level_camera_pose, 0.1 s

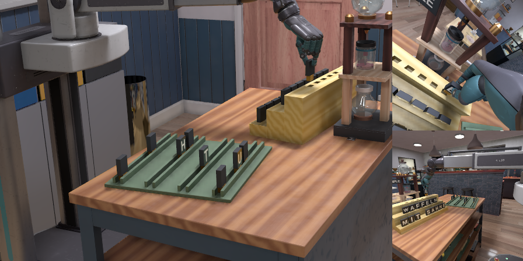R 307 451 1863, -3 100 1, 80 3 -60, 0, tips 15 41 121, 16 64 122, 7 32 71, -8 29 64, -17 31 56. Camera 664, -2 33 94, 100 5 0
R577613716497600501580503440000t500500500i500500500m500500500r500500500l500500500

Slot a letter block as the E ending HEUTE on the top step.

R577615716498600502581503441000t501514494i502487497r500500499l501500501
